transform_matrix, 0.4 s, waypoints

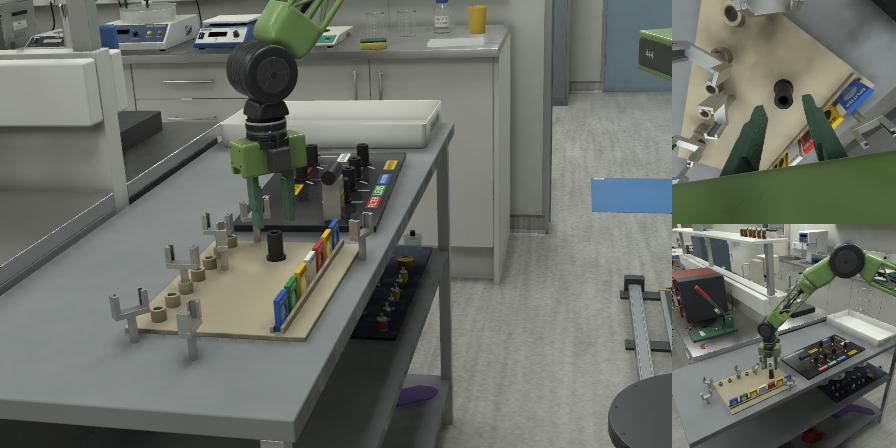R 974 322 70, 0 0 -100, -91 -42 0, 45. Base. Camera 1026 1771 546, -10 -94 -32, -99 12 -6
matrix: 0.416 -0.909 -0.001 0.974 -0.909 -0.416 -0.004 0.322 0.003 0.003 -1.000 0.070; gripper: 0.045
base: 0.000 0.000 0.000

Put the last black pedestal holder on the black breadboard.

matrix: 0.417 -0.909 -0.002 0.974 -0.909 -0.417 -0.004 0.321 0.003 0.003 -1.000 0.025
